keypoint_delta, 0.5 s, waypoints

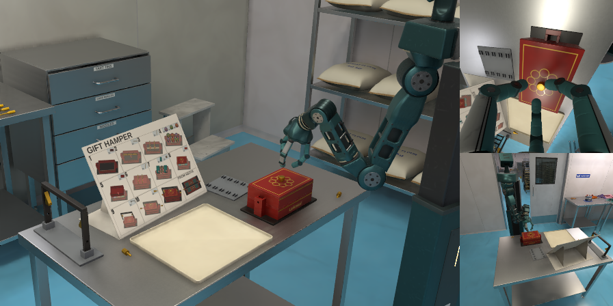R 223 775 1738, -26 96 8, 42 19 -89, 35, tips 0 -26 152, 22 13 152, -23 13 152. Base. Camera 936, 2 40 92, 100 -4 0

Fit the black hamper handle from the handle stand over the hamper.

R505497503497498498491498505t500500500i499500500m500500500 B500500500
